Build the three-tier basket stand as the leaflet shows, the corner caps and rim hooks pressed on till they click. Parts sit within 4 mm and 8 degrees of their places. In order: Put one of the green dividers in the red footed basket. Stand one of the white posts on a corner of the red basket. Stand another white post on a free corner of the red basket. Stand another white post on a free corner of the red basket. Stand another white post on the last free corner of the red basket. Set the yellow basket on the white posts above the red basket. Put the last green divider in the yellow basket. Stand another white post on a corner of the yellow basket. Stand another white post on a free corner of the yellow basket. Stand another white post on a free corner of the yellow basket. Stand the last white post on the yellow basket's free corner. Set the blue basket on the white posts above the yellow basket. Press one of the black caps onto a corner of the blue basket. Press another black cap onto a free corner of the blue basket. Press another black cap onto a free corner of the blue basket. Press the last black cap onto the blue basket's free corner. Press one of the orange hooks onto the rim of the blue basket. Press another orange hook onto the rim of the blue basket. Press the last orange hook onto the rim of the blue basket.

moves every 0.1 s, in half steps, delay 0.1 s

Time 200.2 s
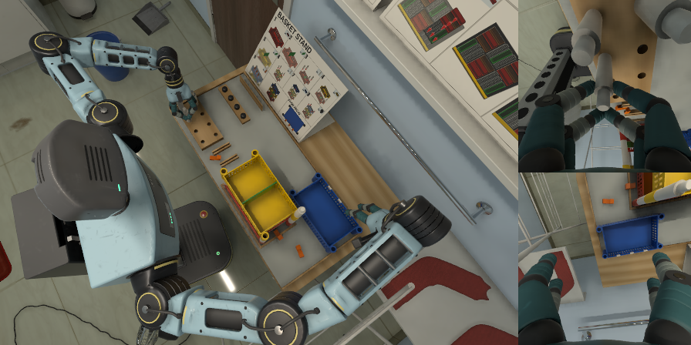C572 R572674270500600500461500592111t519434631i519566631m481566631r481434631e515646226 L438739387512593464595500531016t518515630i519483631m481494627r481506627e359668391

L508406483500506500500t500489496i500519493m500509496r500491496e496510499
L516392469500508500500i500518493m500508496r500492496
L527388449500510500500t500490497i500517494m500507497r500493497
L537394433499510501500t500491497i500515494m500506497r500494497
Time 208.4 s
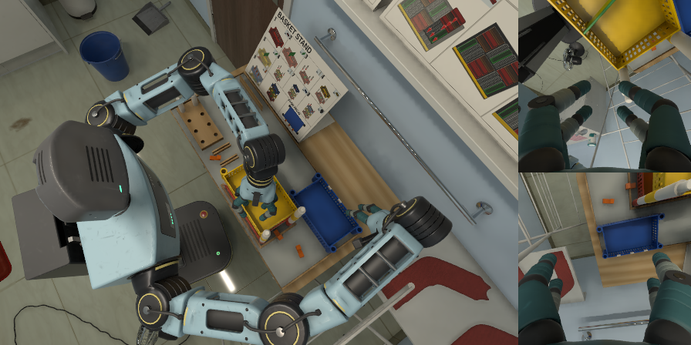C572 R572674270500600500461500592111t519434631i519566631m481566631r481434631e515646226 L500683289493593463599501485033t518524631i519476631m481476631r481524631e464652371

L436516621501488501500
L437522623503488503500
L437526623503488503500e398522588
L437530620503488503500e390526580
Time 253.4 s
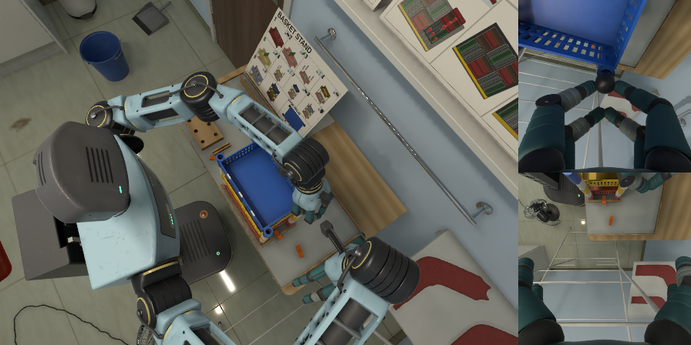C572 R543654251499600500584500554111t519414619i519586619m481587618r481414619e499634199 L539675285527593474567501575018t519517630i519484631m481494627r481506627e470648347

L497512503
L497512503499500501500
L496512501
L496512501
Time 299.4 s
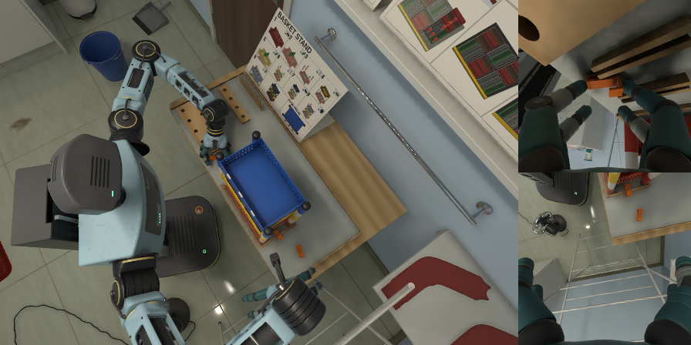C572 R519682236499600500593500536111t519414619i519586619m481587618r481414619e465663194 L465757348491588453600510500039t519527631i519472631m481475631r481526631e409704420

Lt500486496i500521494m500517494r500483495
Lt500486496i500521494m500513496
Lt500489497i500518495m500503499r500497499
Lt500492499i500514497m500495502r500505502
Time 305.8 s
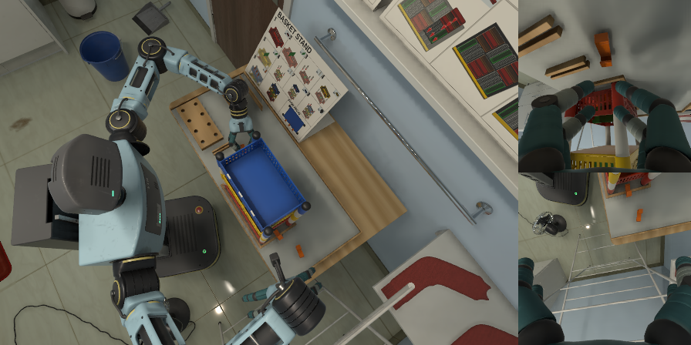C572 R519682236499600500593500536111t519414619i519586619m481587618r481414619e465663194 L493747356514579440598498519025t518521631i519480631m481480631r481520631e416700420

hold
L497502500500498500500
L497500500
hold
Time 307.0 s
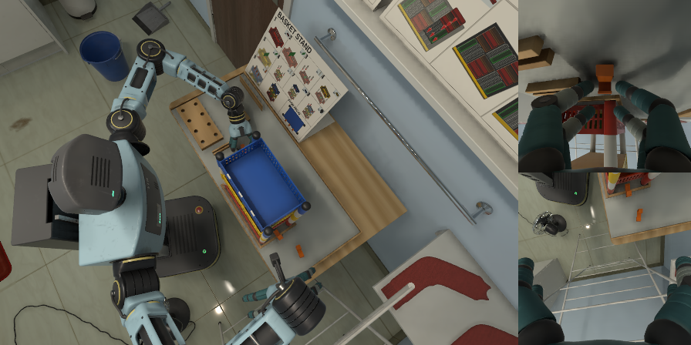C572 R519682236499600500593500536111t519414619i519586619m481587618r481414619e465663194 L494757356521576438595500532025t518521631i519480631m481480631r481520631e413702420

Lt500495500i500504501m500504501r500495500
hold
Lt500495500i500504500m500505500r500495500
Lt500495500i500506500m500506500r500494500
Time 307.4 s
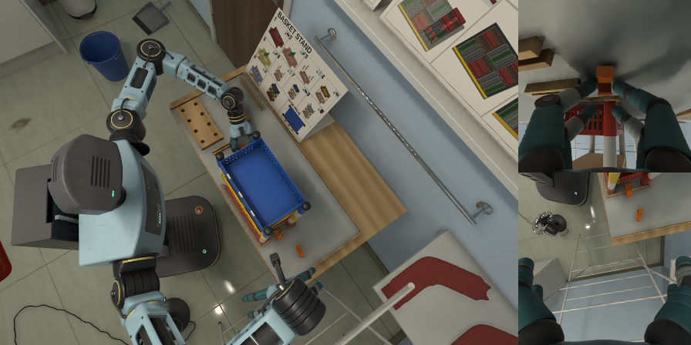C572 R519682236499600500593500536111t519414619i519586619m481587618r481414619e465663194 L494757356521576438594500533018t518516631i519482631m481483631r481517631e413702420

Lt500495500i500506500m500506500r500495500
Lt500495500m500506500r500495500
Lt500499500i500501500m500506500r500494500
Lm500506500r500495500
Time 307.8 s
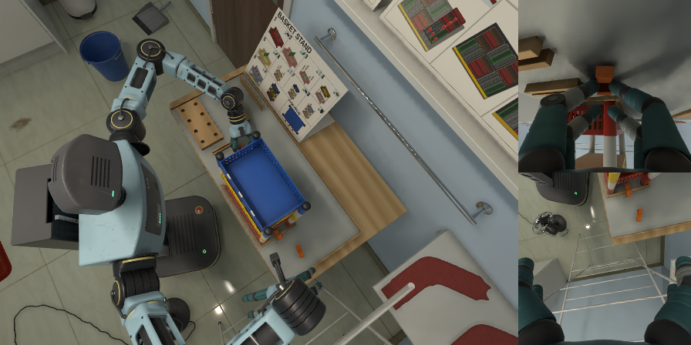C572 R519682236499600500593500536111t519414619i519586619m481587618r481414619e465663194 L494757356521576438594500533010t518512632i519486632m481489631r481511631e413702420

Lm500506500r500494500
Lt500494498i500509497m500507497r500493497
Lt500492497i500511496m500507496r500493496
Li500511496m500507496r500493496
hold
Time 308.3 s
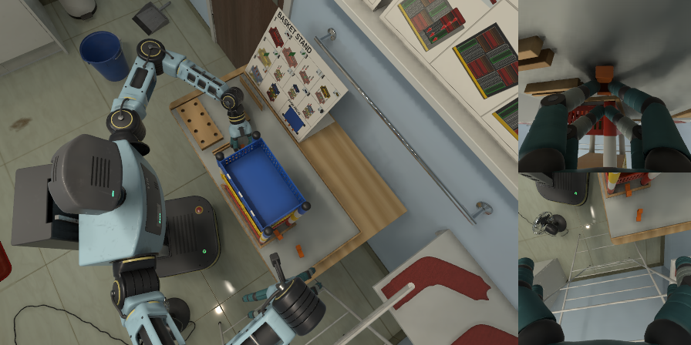C572 R519682236499600500593500536111t519414619i519586619m481587618r481414619e465663194 L494757356521576438595500533007t518511631i519488631m481494631r481506630e413702420

Li500510496r500493497
Lt500493497i500511495m500508496r500492496
Lt500492497i500513495m500509495r500490495
L499496499t500491497i500514495m500511495r500489495
L497480500501500499500i500515494m500512494r500488494
L497456500503502497500t500490496i500516493m500513493r500487493
L496422499510506493500t500490495i500517492m500514493r500486493
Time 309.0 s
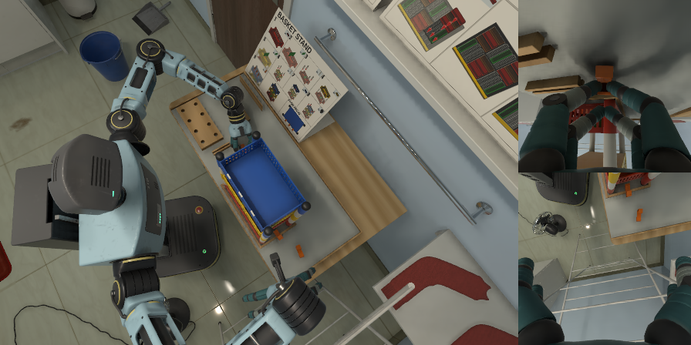C572 R519682236499600500593500536111t519414619i519586619m481587618r481414619e465663194 L494755356521576439595500533004t518510631i519489631m481494630r481506630e413702420

L496394496518512487500t500489495i500518491m500515492r500485492
L491378494524516481500t500488494i500519490m500516491r500484491
L490372493528520480500i500520490m500518491r500483491e508462497
L490372493531522480500t500487494i500521489m500519489r500481489
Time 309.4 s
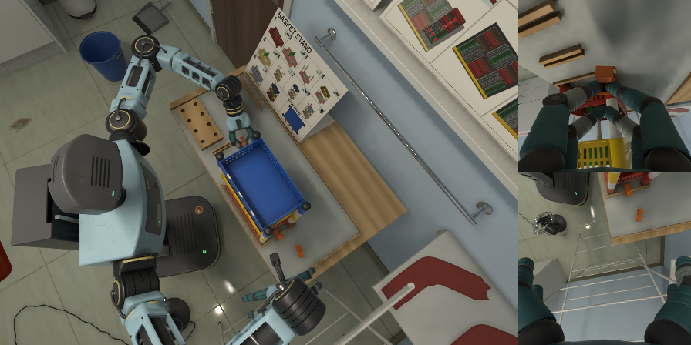C572 R519682236499600500593500536111t519414619i519586619m481587618r481414619e465663194 L493737356524581446596488525003t518509630i519490631m481495630r481505630e412699420

L489376492532524481500i500522489m500520489r500480489
L486382492532526481500t500486494i500523488m500521488r500479488
L484388490532526481500t500486493i500524487m500522487r500478487
L486392489532526484500t500485492i500525486m500523486r500477486
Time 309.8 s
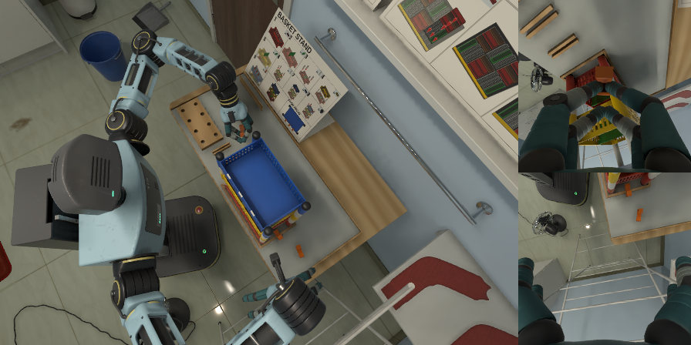C572 R519682236499600500593500536111t519414619i519586619m481587618r481414619e465663194 L491715355527587459596473507002t518508630i519490631m481495630r481505630e416691419

L484394488534526485500t500484492i500526485m500524485r500476485
L484398485534526485500
L481400482534526485500t500483491i500527483m500526483r500474483e539440471
L480404478535528487500i500528482m500527482r500473482e539436465
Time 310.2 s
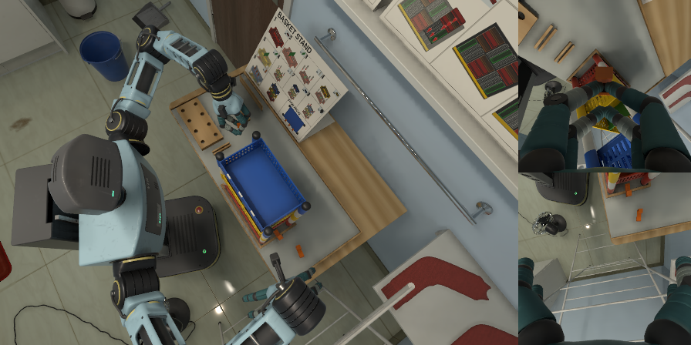C572 R519682236499600500593500536111t519414619i519586619m481587618r481414619e465663194 L489696353531591473592464485000t518508630i519491630m481495630r481505630e423683416

L480404475535528489500t500482490i500529481m500528481e537432458
L478408468535526489500t500481490i500530481m500528480r500472480
L478410459534526491500t500480489i500530480m500529479r500471479
L476418447535526492500i500531479m500530478r500470478e524420437
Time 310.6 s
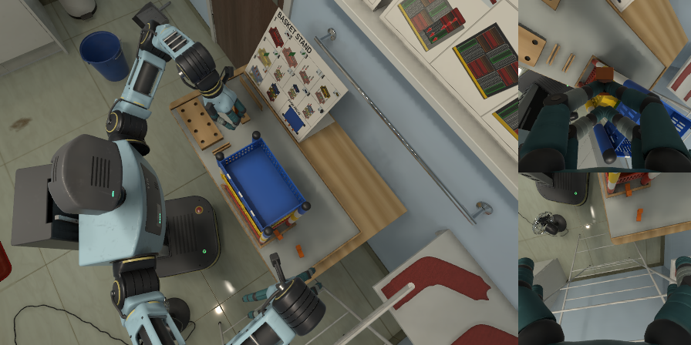C572 R519682236499600500593500536111t519414619i519586619m481587618r481414619e465663194 L486679349534593488585464462000t518508630i519492630m481495630r481505630e429671409

L473426435535528492500t500479488i500532478m500531477r500469477e510410429
L473442421537528494500e493404421
L473458407537526494500e493412412
L476484396535526495500e505428405
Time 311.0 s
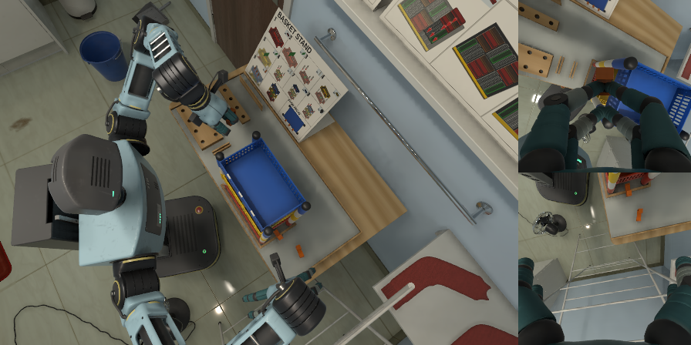C572 R519682236499600500593500536111t519414619i519586619m481587618r481414619e465663194 L481667337537593503575472440000t518507630i519492630m481495630r481505630e432656397

L478508387534526497500
L481534384534526499500
L484552390534524499500
L486570403530522501500
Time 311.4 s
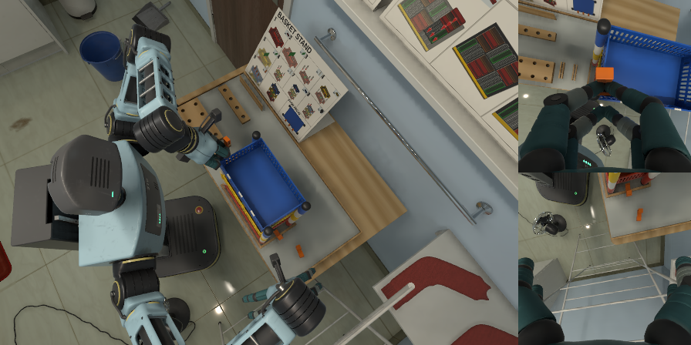C572 R519682235499600500593500536111t519414619i519586619m481587618r481414619e465663194 L478669317540590518564487424000t518507630i519492630m481495630r481505630e434644379

L490578421524520501500
L492574451516514501500
L494560477508508500500
L496536496503504500500
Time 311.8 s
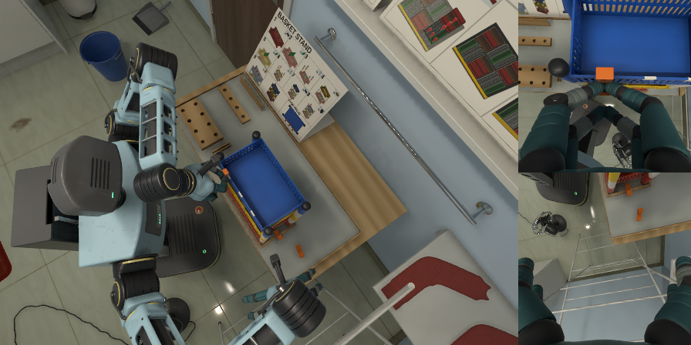C572 R519682235499600500593500536111t519414619i519586619m481587618r481414619e465663194 L477682303542587527555499417000t518507630i519492630m481495630r481505630e440643364

hold
Lt500484492i500526485m500525484r500475484
L497500500t500490496i500517492m500517491r500483491
Lt500491496i500515493m500514492r500486492
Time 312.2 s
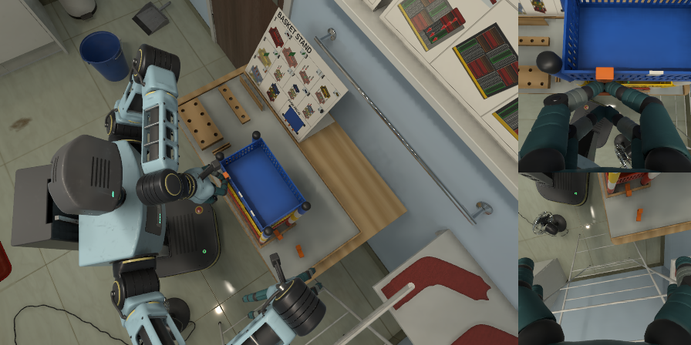C572 R519682236499600500593500536111t519414619i519586619m481587618r481414619e465663194 L476685303542587527555500416000t518508630i519492630m481495630r481505630e441643363

hold
Lm500515492r500485492
L496500504
L496500504
hold
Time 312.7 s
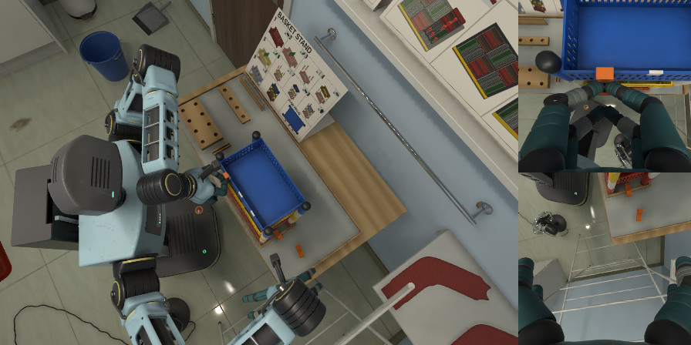C572 R519682235499600500593500536111t519414619i519586619m481587618r481414619e465663194 L476685303542587527554500416000t518508630i519492630m481495630r481506630e441643364

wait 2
L500498503499500501500
L503498506496498504500
L504498507496498507500
L504500507496498507500
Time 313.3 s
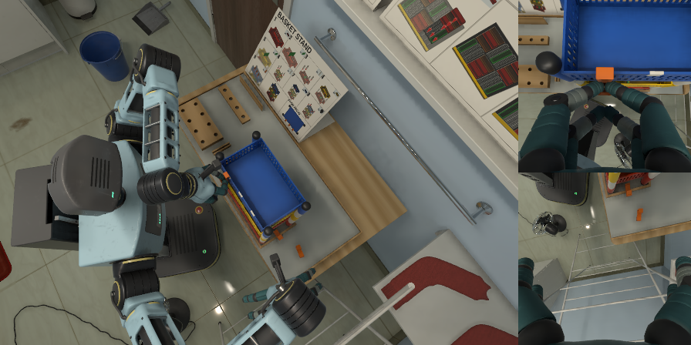C572 R519682235499600500593500536111t519414619i519586619m481587618r481414619e465663194 L477685304541587526555500416000t518508630i519492630m481495630r481506630e441644364

L501504504496500504500
L500508503
L497510503e499498501
L496512501500500500500
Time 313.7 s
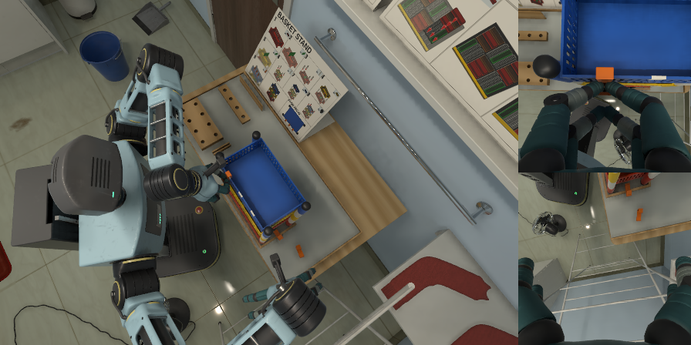C572 R519682235499600500593500536111t519414619i519586619m481587618r481414619e465663194 L478685304538589525555500417000t518508630i519492630m481495630r481506630e442645365

L496512501
L496512501
L499512501
L499512501
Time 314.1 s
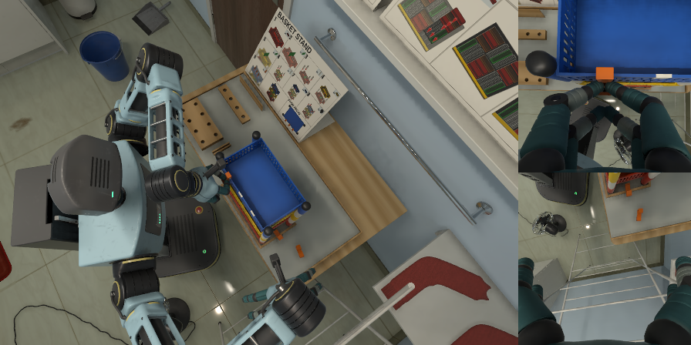C572 R519682235499600500593500536111t519414619i519586619m481587618r481414619e465663194 L477688304538589525555500417000t518508630i519492630m481495630r481506630e442645365

L497512503
L496510501
L496508501t500490496i500517492m500517491r500483491
L497498503t500487494i500520489m500520488r500480488
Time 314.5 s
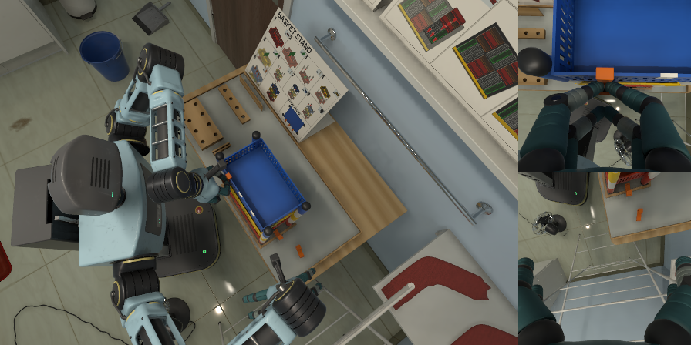C572 R519682235499600500593500536111t519414619i519586619m481587618r481414619e465663194 L478690304538589525555500417000t518508630i519492630m481495630r481506630e443645366

Lt500486493i500522488m500522487r500478487
hold
hold
hold
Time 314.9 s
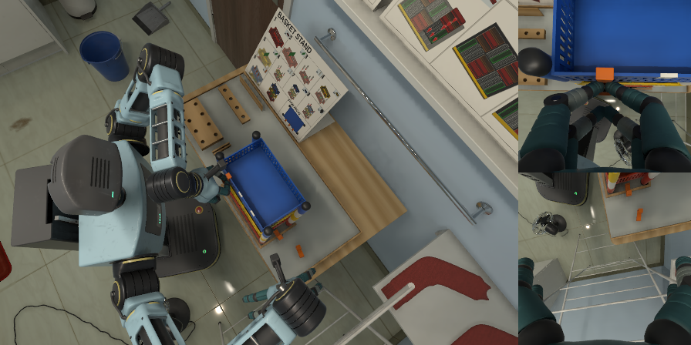C572 R519682235499600500593500536111t519414619i519586619m481587618r481414619e465663194 L478690304538589525555500417000t518508630i519492630m481495630r481505630e443645366

hold
Lt500490496i500516493m500516492r500484492
Lt500497499i500505498m500505498r500495498
Lt500501500i500499500m500499500r500501500
Lt500504500i500496500m500497500r500503500
Lt500506500i500494500m500494500r500506500
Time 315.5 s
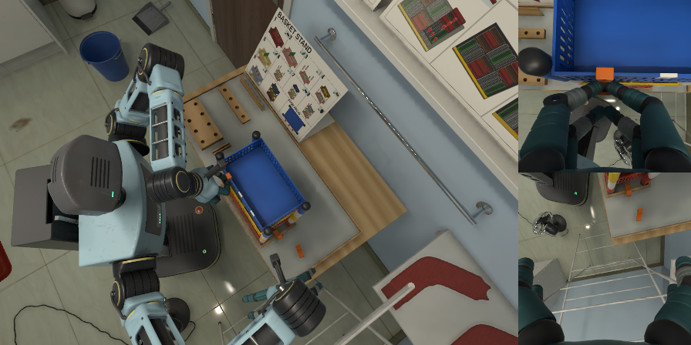C572 R519682235499600500593500536111t519414619i519586619m481587618r481414619e465663194 L478690304538589525555500417002t518509630i519491630m481494631r481506630e443645366

Lt500511500i500489500m500489500r500510500
Lt500512501i500487501r500510500
Lt500506501i500488501
R499502504500504500500t500507505i500492505m500493505r500508505 L496498501t500501501i500489502r500504501
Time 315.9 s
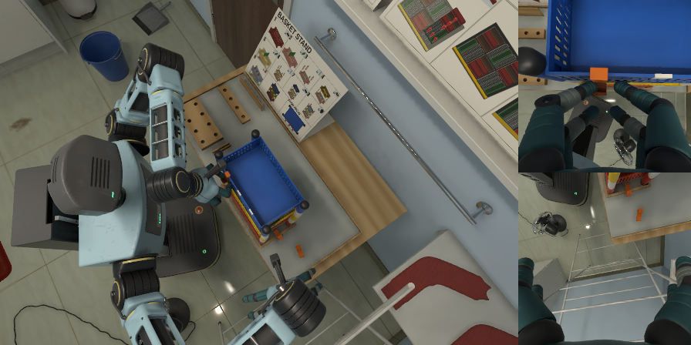C572 R519682235499600500593500536111t519414619i519586619m481587618r481414619e465663194 L478690304538589525555500417021t518520630i519483630m481484631r481516630e443645366

R504516510501516501500t500512508i500487508m500488508r500513508 L491486497i500493501m500498500
R512532517504532501500 L486470495i500502500
R516548524507552504500t500509505i500489507m500492505r500510506 L477450492t500499500i500505500
R517558528509568506500t500515506i500488507m500487507r500512507 L472434500i500506500e474480492
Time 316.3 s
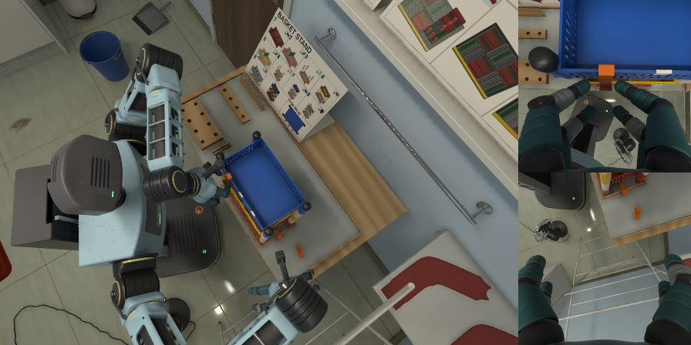C572 R520685237499600501596501527111t519424625i519577625m481578624r481423625e466664194 L477687304538589525555500417028t518520631i519475631m481482631r481519631e442644365

R519560529510576507500i500489505m500485506r500511505 L472422529e454474514
R516558529509578508500t500510503i500488503m500486504r500511503 L476422563e448480542
R513554532507578510500t500513501i500489501m500488502r500511502 L480436595e455496570
R513552532507578510500t500512500i500488500m500487500r500513500 L485458616e465514588
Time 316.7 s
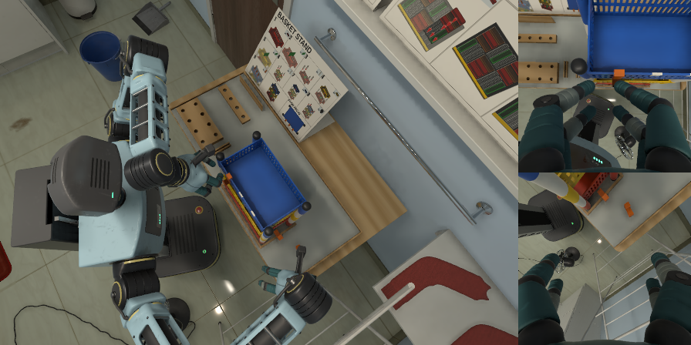C572 R524697242496600508597506477107t519439631i519562631m481563631r481437631e468666194 L472673309538589524555499416022t518519631i519481631m481481631r481519631e435640367

R513550532509578511500t500511500i500489500m500488500r500512500 L491490625e471530600
R513548529507578513500t500511500i500489500m500489500r500511500 L494516625e472542601
R512546528506576514500t500511500i500489500m500489500r500512500 L496540619e472552601
R513546529506576517500t500511500i500489500m500488500r500512500 L498556615
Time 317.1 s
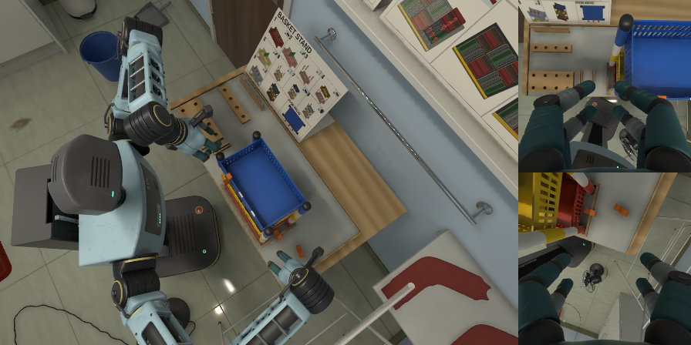C572 R527706248494599515574515434079t519454631i519549631m481549631r481450631e470668195 L471672331538589524555499416022t518519631i519481631m481481631r481519631e429645385

R513544532506576517500t500511500i500489500m500489500r500512500e512502511 L498570606
R515544531505576518500t500512500i500489500m500489500r500512500e513504513 L498580600
R515544531505576518500t500512500i500489500m500488500r500512500e513502515 L497580592
R518544531505576521500t500512500i500488500m500488500r500512500 L496572582
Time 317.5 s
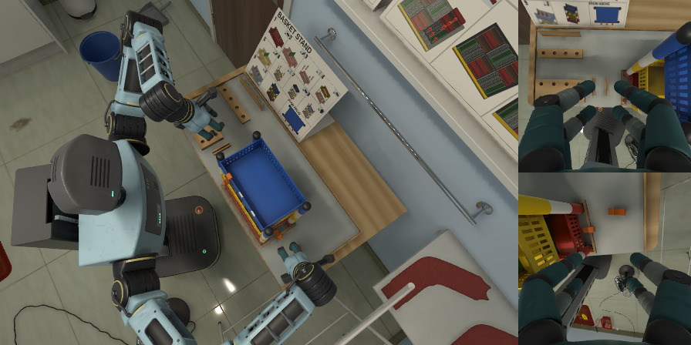C572 R530715254491597521533523409053t519468631i519537631m481537631r481464631e472669197 L471684350538589524555499416022t518519631i519481631m481481631r481519631e423657402

R519544529505576521500t500506500i500488500m500488500r500512500 L494554567
R520546528503576523500t500506500i500488500m500489500r500510500e524522515 L495536548
R520546528502574524500i500494500m500494500r500506500 L496518527
R522550526502574527500t500502499i500498499m500498499r500502499
